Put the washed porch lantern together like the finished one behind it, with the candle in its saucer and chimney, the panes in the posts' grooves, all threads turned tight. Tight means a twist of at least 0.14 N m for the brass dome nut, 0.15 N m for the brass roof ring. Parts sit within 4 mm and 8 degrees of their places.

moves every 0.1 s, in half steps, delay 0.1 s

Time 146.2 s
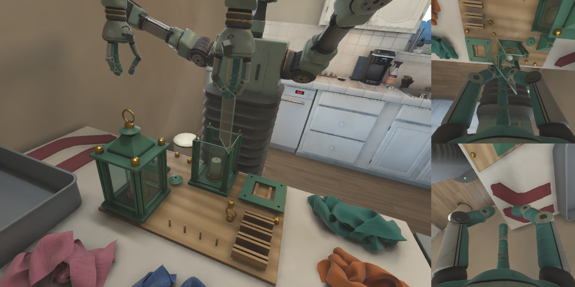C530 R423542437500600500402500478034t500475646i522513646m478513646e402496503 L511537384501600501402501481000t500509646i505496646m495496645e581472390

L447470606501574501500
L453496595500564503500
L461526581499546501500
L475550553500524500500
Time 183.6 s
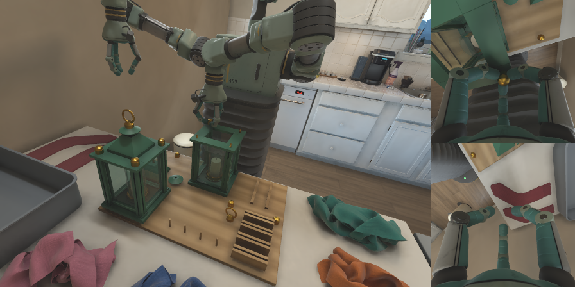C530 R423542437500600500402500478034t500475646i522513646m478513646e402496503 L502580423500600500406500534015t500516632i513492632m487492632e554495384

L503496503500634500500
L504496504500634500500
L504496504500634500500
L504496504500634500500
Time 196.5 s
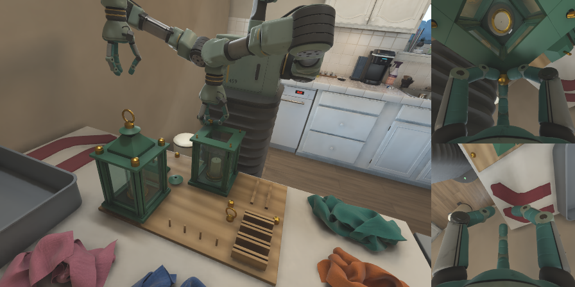C530 R423542437500600500402500478034t500475646i522513646m478513646e402496503 L502581424500600500422500437015t500516632i513493632m486492632e554498383

L501496501500634500500
L501496501500634500500
L503496503500634500500
L503496503500634500500
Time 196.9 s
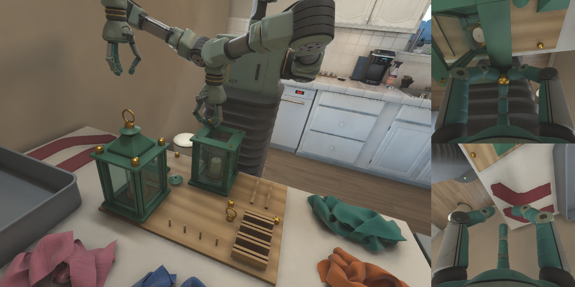C530 R423542437500600500402500478034t500475646i522513646m478513646e402496503 L502581424500600500400500505015t500516632i513493632m486492632e554496384

L503496503501634501500
L503496503500634500500
L503496503500634500500
L503498503500634500500
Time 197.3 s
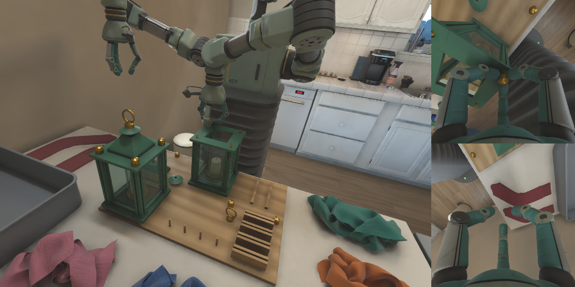C530 R423542437500600500402500478034t500475646i522513646m478513646e402496503 L502581423500600500437500578015t500516632i513492632m486492632e554494385

L503498503500634500500
L503496503500634500500
L503496503500634500500
L503496503500634500500
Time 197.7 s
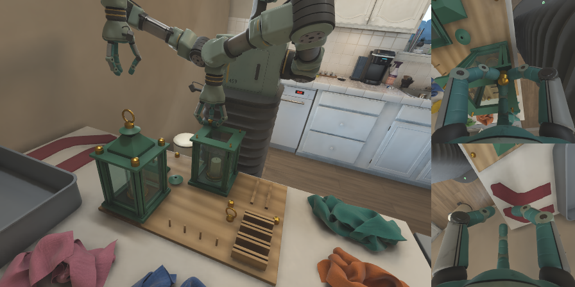C530 R423542437500600500402500478034t500475646i522513646m478513646e402496503 L502581423500600500526500597015t500516632i513492632m486492632e553491386

L503498503500634500500i493506494m508503495
L504498504500634500500
L504496504500632500500
L503496503500634500500
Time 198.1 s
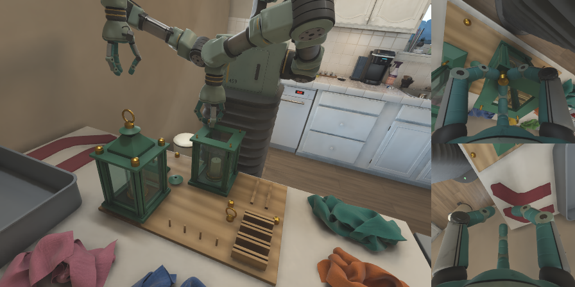C530 R423542437500600500402500478034t500475646i522513646m478513646e402496503 L502581424500600500584500555015t500516632i513493632m486492632e553490387

L504496501500626500500
L504496501500588500500
hold
L504496501500512500500
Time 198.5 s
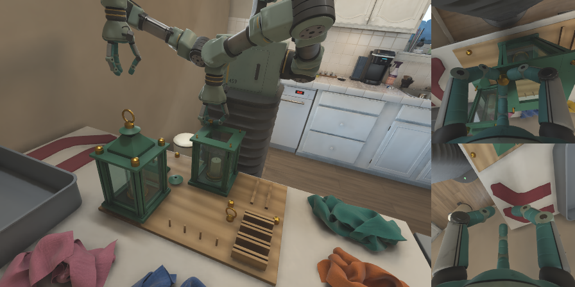C530 R423542437500600500402500478034t500475646i522513646m478513646e402496503 L502581424500600500599500489015t500516632i513493632m486491632e553489388

hold
hold
L503496503500504500500t500496498i495504496m506503497
L503496503500506500500t500499499i498502499m502501499
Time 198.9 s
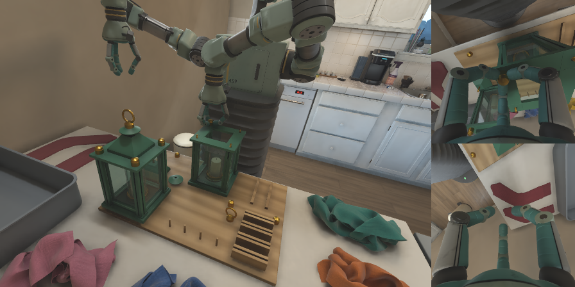C530 R423542437500600500402500478034t500475646i522513646m478513646e402496503 L502581424500600500599500487015t500516632i513493632m486491632e553489388

L503496503500502500500t500501500i501500500m499500500
L504498501500488500500t500502500i502499500m498499500
L504498501500448500500t500503500i503499500m498498500e499498501
L504498501499406501500
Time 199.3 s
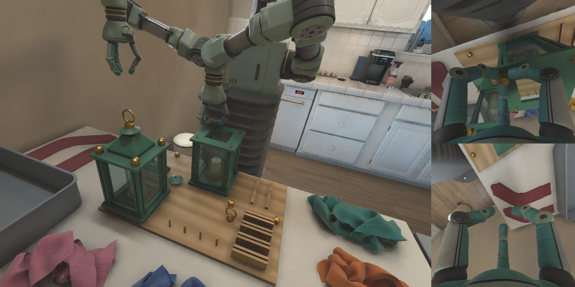C530 R423542437500600500402500478034t500475646i522513646m478513646e402496503 L502581424500600500600500496020t500518632i515492633m484490633e553489388

L503498503499378501500
L503498503500370500500i501499500m499500500
L501498501500368500500
L503498500500366500500i501499500
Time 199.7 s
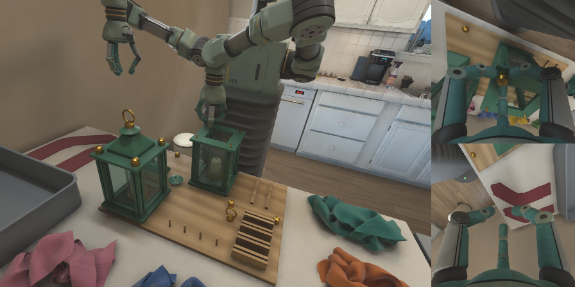C530 R423542437500600500402500478034t500475646i522513646m478513646e402496503 L502581424500600500580500560023t500520632i517491633m483490633e553489388

L503498500499366501500i501499500
L503498503499366501500m499500500
L503498503500366500500
L503498503500366500500
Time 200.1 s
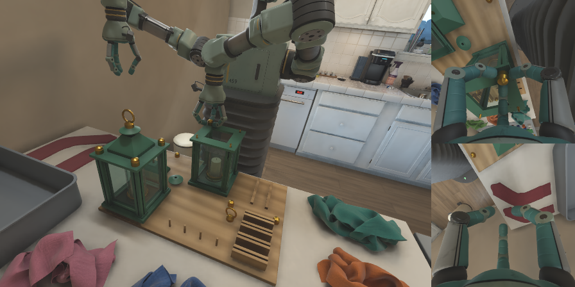C530 R423542437500600500402500478034t500475646i522513646m478513646e402496503 L502581424500600500499500600024t500520632i518490633m482490633e553491386

L503498500500366500500
L503496500499366501500
L503498500499366501500
L503498503499366501500e500512494
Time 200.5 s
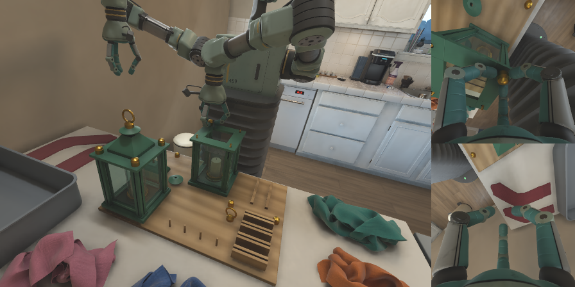C530 R423542437500600500402500478034t500475646i522513646m478513646e402496503 L502581424500600500425500566025t500520632i518490633m482490633e554494385

L503498503500366500500
L503496503500366500500
L501498501500366500500
L503498500500366500500
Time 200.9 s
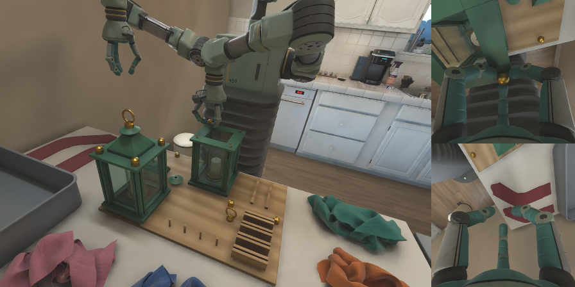C530 R423542437500600500402500478034t500475646i522513646m478513646e402496503 L502581424500600500401500488025t500520632i518490633m482490633e554496384

L504498501499366501500
L504498501499366501500e503514494
L503498503499368501500
L503498503500368500500
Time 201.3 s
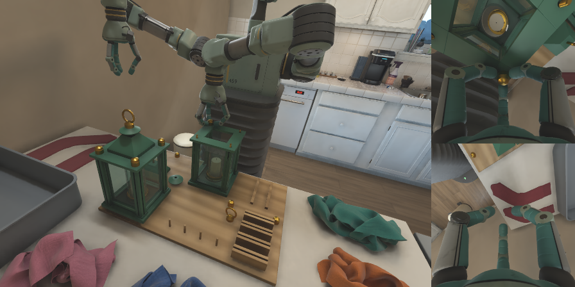C530 R423542437500600500402500478034t500475646i522513646m478513646e402496503 L502581424500600500434500425025t500520632i518490633m482490633e554499383

L503498503500366500500
L501498501500366500500
L501498501500366500500
L501498501500366500500t500496501i496502500m504502500
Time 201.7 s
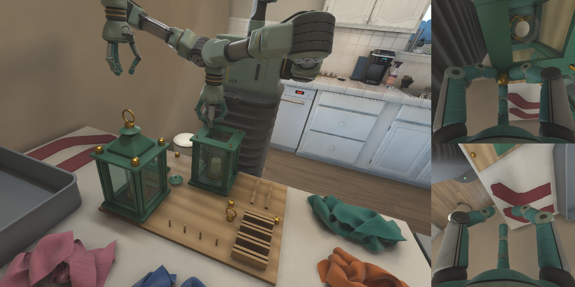C530 R423542437500600500402500478034t500475646i522513646m478513646e402496503 L502581424500600500512500401025t500520632i518490633m482490633e555502381

L503498503500366500500t500495501i495502500m505503500
L504498501500374500500t500495500i495503500
L504498501499414501500t500501499i495503499m501501499
L503498503499464501500t500499498i498501498m503502498
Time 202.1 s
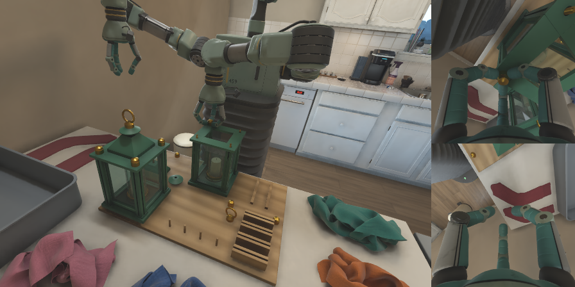C530 R423542437500600500402500478034t500475646i522513646m478513646e402496503 L502581424500600500583500444017t500517633i514492633m485491634e555508380

L503498503500534500500t500496497i496503496m506503496
L503498503500588500500i495503496m507504496
L504496501500620500500t500495498
L503496503500630500500
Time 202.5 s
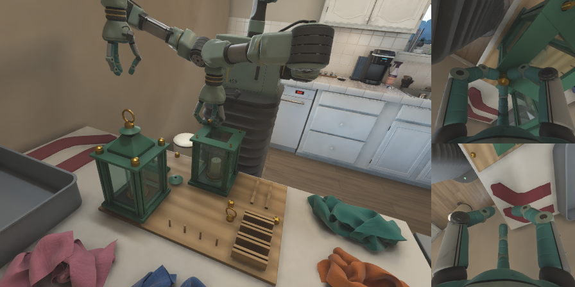C530 R423542437500600500402500478034t500475646i522513646m478513646e402496503 L502581424500600500555500416016t500516632i513492632m486492633e555506380

L503496503500632500500i494503496m507504495
L503496503500634500500t500495497i493504496m508504495e500468508
L503496503500634500500t500494497i493505495m509504494
L503496503500634500500
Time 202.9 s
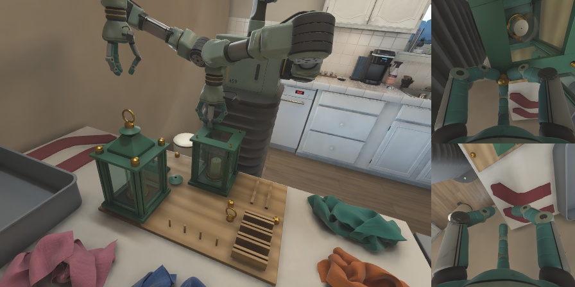C530 R423542437500600500402500478034t500475646i522513646m478513646e402496503 L502581424500600500475500403015t500516633i513492632m486493633e554501382

L503496503500632500500
L503496503500632500500
L503496503500632500500
L503496503500634500500
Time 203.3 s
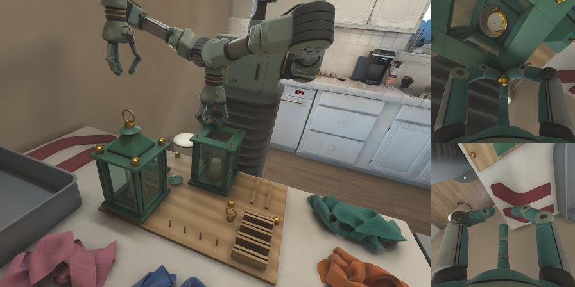C530 R423542437500600500402500478034t500475646i522513646m478513646e402496503 L502581424500600500412500453015t500516633i513493632m486493632e554497384

L503496503500634500500
L503496503500634500500
L503496503500632500500
L503496503500632500500
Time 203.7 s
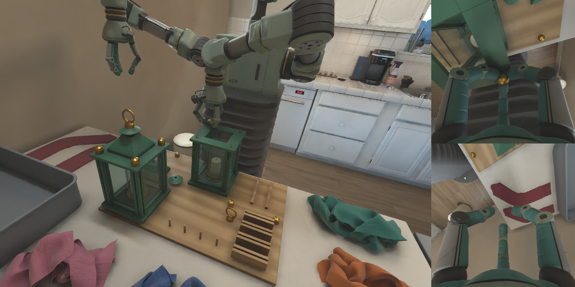C530 R423542437500600500402500478034t500475646i522513646m478513646e402496503 L502581424500600500406500533015t500516633i513492632m486493632e554494385

L503496503500632500500t500497498i495504496m506502497
L503496503500634500500i494504496
L501496501500634500500t500496498i493505495m507503496
L501496501500634500500t500497498i494505496m507502496
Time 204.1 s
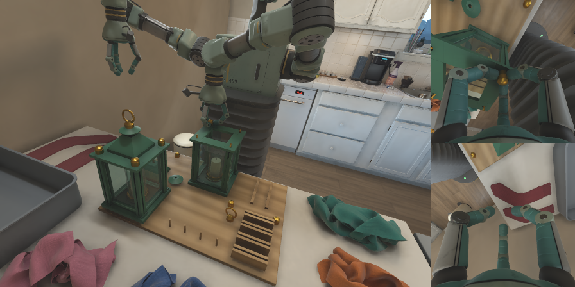C530 R423542437500600500402500478034t500475646i522513646m478513646e402496503 L502581424500600500452500588016t500516633i513491633m486493633e553493386

L503496503500632500500t500496497i494507495m508502495
L503496503500634500500t500497498i495507496m507501496
L503496503500634500500t500496497i495508495m508502495
L503496503500626500500t500495497i495509494m509502495
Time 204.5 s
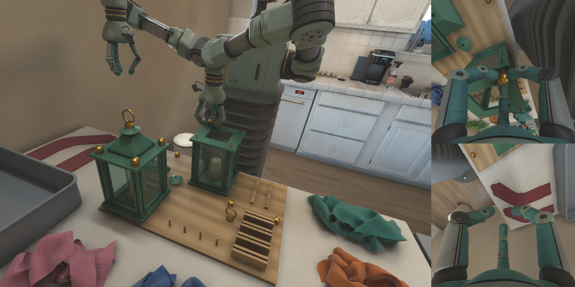C530 R423542437500600500402500478034t500475646i522513646m478513646e402496503 L502581424500600500542500591016t500516633i513491632m486494633e553491387

L504496501500586500500t500496497i495508495m509501495
L503496503500544500500t500496498m510501495
Li493509494
Lm511500495
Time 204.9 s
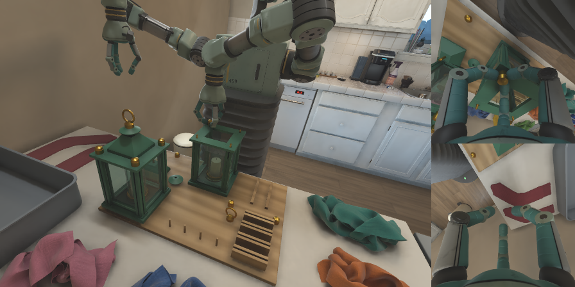C530 R423542437500600500402500478034t500475646i522513646m478513646e402496503 L502581424500600500573500569015t500516632i513491633m485495632e553490387

Lt500495497m511499494
Lt500494496i492511492m513500493
Lt500489493i486514486m519504487
L503496503500504500500t500486491i482516482m522506483
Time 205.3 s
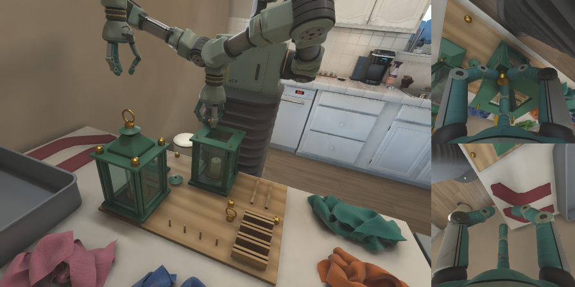C530 R423542437500600500402500478034t500475646i522513646m478513646e402496503 L502581424500600500573500568015t500515632i513491633m486494632e553490387

L503496503500530500500
L503496503500560500500i482516481m523506483
L503496503500582500500
L503496503500584500500i482517481m523505483
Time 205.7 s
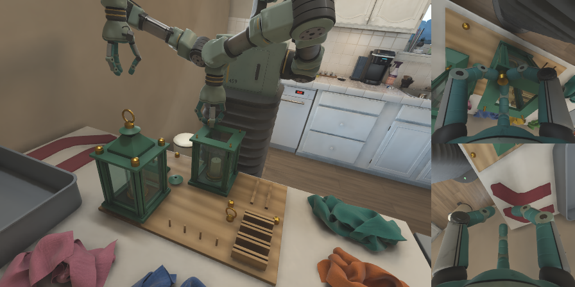C530 R423542437500600500402500478034t500475646i522513646m478513646e402496503 L502581423500600500590500544015t500515632i513491632m486494632e553490387

L503496503500558500500
L503496503500530500500
hold
hold
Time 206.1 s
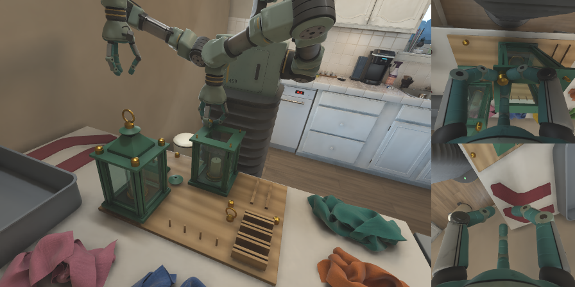C530 R423542437500600500402500478034t500475646i522513646m478513646e402496503 L502581424500600500598500520015t500515633i512490632m485495632e553490387

Li483519481m524503483
L503496503500506500500
L503496503500532500500
L503496503500556500500
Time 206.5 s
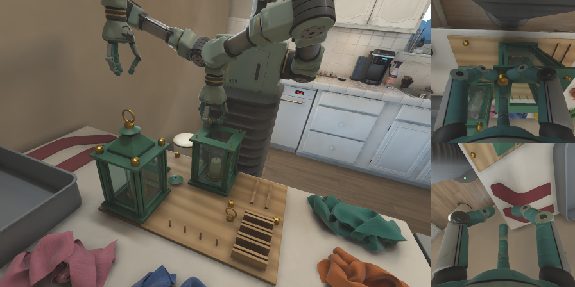C530 R423542437500600500402500478034t500475646i522513646m478513646e402496503 L502581424500600500598500518015t500515633i512490632m486493632e553490387

L503496503500552500500t500486490i484520481
hold
hold
hold
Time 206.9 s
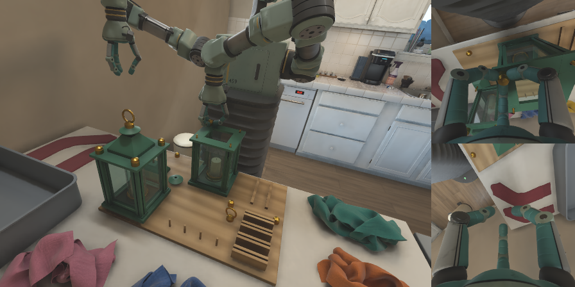C530 R423542437500600500402500478034t500475646i522513646m478513646e402496503 L502581424500600501600500492015t500515633i512491632m486492633e553489388

L503496500499502501500
hold
hold
Lt500489493i485511487m517507488
Lt500496497i495505496m507502496
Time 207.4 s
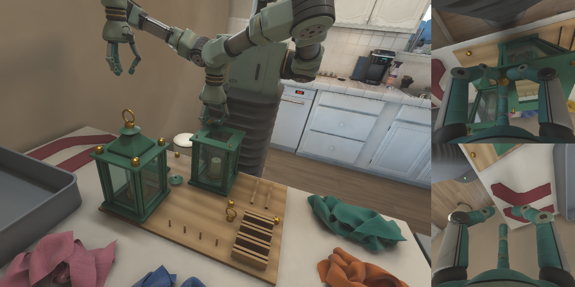C530 R423542437500600500402500478034t500475646i522513646m478513646e402496503 L502581424500600500600500492015t500515633i514494632m486492633e553489388

Lt500501500i501500500m499500500
Lt500502500i502499500m498499500
Lt500503500i503498500m498498500
Lt500504500i503498500m497497500
Lt500506500i505496500m496497500
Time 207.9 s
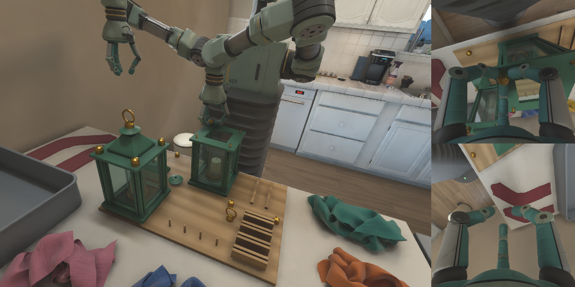C530 R423542437500600500402500478034t500475646i522513646m478513646e402496503 L502581424500600500600500492020t500518633i516492633m484491633e553489388

L503498503t500504500i503497500
hold
Lt500500499
hold
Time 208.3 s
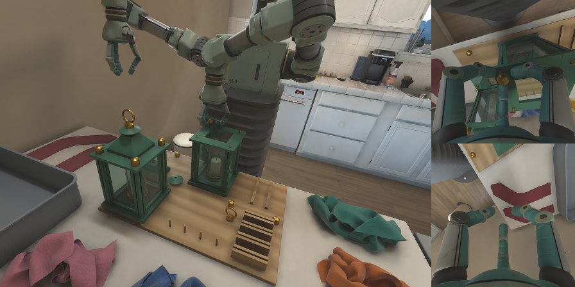C530 R423542437500600500402500478034t500475646i522513646m478513646e402496503 L502581424500600500600500491029t500523633i520489633m480489633e553489388

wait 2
L503474503
L504448501
L507416495
L516400488500498500500
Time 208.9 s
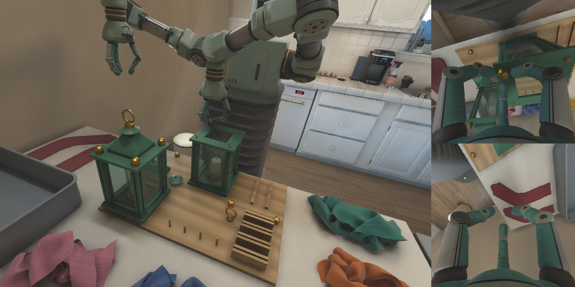C530 R423542437500600500402500478034t500475646i522513646m478513646e402496503 L502573423500600500600500491029t500523632i520489633m480489633e556485389

L533406470500488500500e565446508
L546430456500474500500e576460499
L551464447500442500500e570480491
L551494447500412500500e562498486
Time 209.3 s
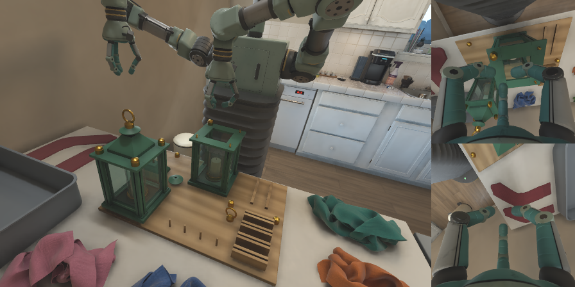C530 R423542437500600500402500478034t500475646i522513646m478513646e402496503 L508560418500600500600500502029t500523632i520489633m480489633e566477390

L555520440500394500500e560510482
L562536432500390500500
L570546426500392500500
L576550420500394500500
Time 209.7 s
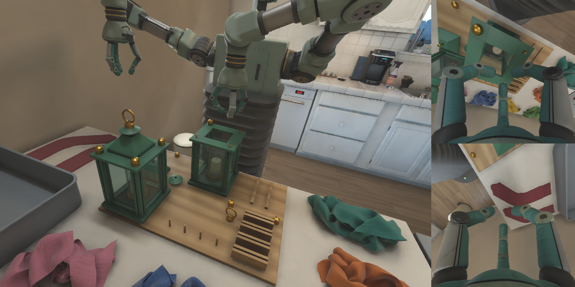C530 R423543437500600500402500478034t500475646i522513646m478513646e402496503 L519565404500600500573500568029t500523632i520489633m480489633e582479385

L577554419500394500500
L579554420500394500500
L577554419499396499500
L577554419499396499500
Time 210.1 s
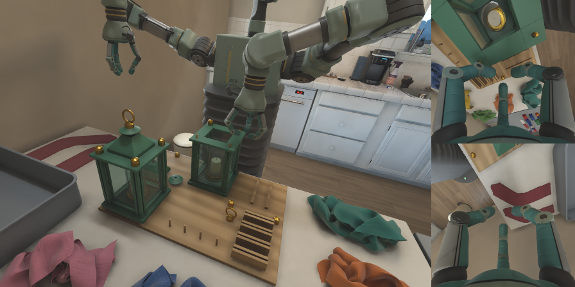C530 R423542437500600500402500478034t500475646i522513646m478513646e402496503 L531574391500600501524500597029t500523632i520489633m480489633e593485381

L576554417499396499500e567542489
L576554420500394500500e565544491
L570552426499392501500e558548493
L564552434497390500500e556570489
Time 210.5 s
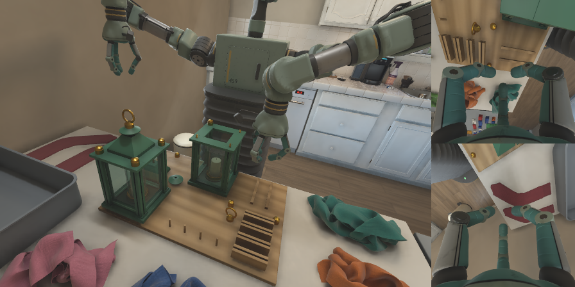C530 R423542437500600500402500478034t500475646i522513646m478513646e402496503 L544584376500600501459499591029t500523632i520489633m480489633e606493379

L553552445499394499500
L546556453499404499500
L542570457500436500500
L539588460e518572489
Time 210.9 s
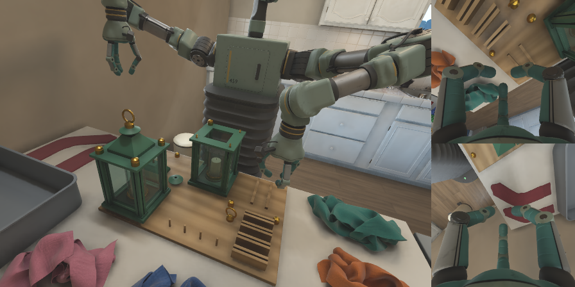C530 R423542437500600500402500478034t500475646i522513646m478513646e402497503 L554597364500600500411500545029t500523632i520489633m480489633e617507377

L533604467e514586488
L523610478497500500500
L514594488
L506570497
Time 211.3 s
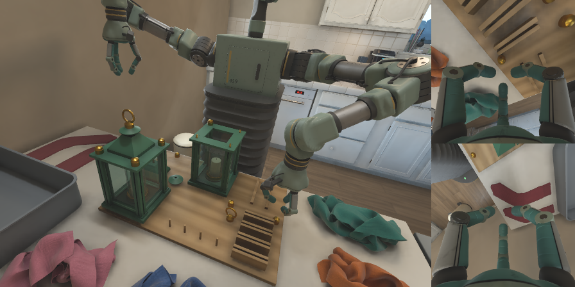C530 R423542437500600500402500478034t500475646i522513646m478513646e402497503 L559616359500600500409500542029t500523632i520489633m480489633e618521375

L501538501
hold
hold
hold
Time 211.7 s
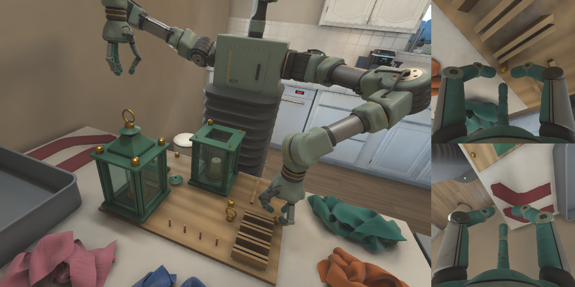C530 R423542437500600500402500478034t500475646i522513646m478513646e402497503 L559621359500600500409500542029t500523632i520489633m480489633e617525375

hold
hold
hold
L500498500
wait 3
L501506501
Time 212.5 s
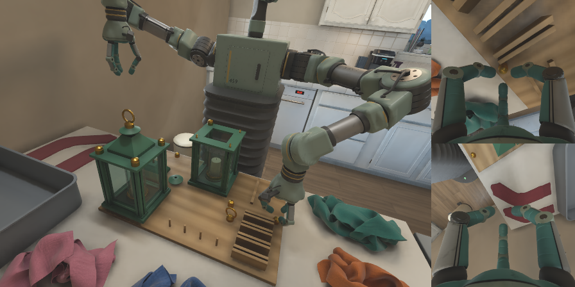C530 R423542437500600500402500478034t500475646i522513646m478513646e402497503 L559621359500600500409500542029t500523632i520489633m480489633e617525375

L501516501501500501500
L503528503
L501532501
L501530501
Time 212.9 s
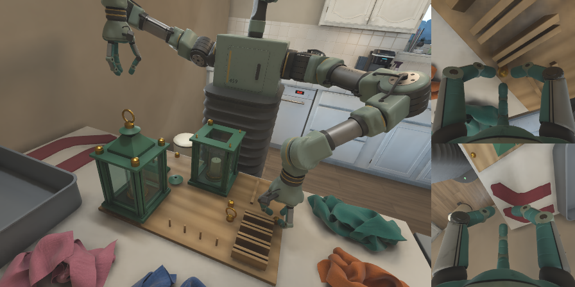C530 R423542437500600500402500478034t500475646i522513646m478513646e402497503 L559625359500600501409499542029t500523632i520489633m480489633e616527374

L500522503
L502512504
L501504501
hold
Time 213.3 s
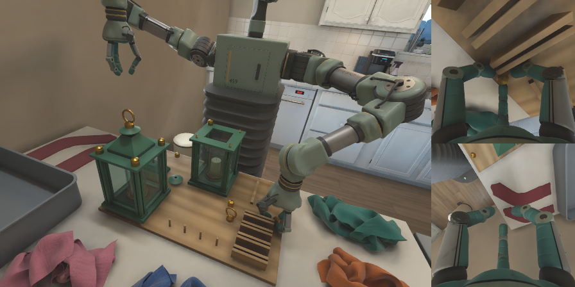C530 R423542437500600500402500478034t500475646i522513646m478513646e402497503 L559629359500600501409499542029t500523632i520489633m480489633e615530374

Lt500496500i496502500m504502499
Lt500495500m505503499
Li495502500
Lt500496500i495502500m504503500
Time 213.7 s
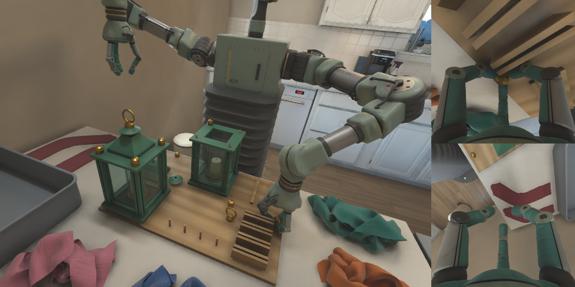C530 R423542437500600500402500478034t500475646i522513646m478513646e402497503 L559629359499600501409499542021t500518632i516491633m484491632e615530374

Lt500497500i496503500m504502500
Lt500501500i499501500m501500500
Lt500500498i497502497m503502497
Lt500497497i494503495m506504495
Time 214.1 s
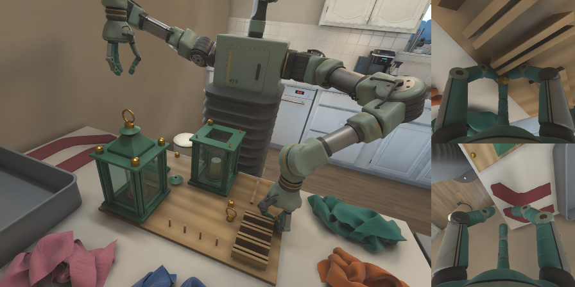C530 R423542437500600500402500478034t500475646i522513646m478513646e402497503 L559629359499600500409499542018t500518632i514492633m485492633e615530374

Lt500494497i492504494m508504495
hold
Lm507503496
Lt500496498
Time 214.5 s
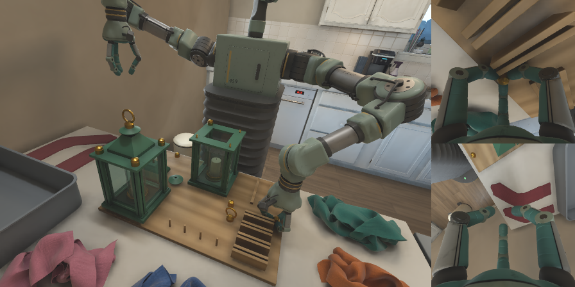C530 R423542437500600500402500478034t500475646i522513646m478513646e402497503 L559629359500600501409499542016t500517632i513492632m486492632e615530374

Li493504496
hold
L501494501
L501474501
L502448504
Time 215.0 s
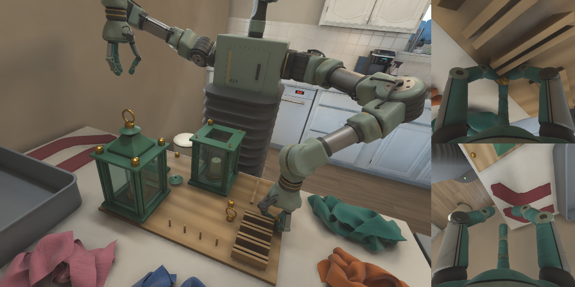C530 R423542437500600500402500478034t500475646i522513646m478513646e402497503 L559628359500600501409499542016t500517632i513492632m486492632e616529374

L495416512
L490398523500494500500
L484400532500472500500
L482416538501446499500
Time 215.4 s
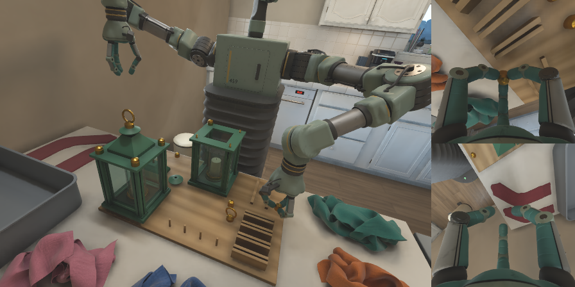C530 R423542437500600500402500478034t500475646i522513646m478513646e402497503 L557612362499600500407499537016t500517632i513492632m486492632e619520376

L478432545501418499500
L471436552501400499500e487476499
L467434562500388500500e487474499
L463430570500384500500
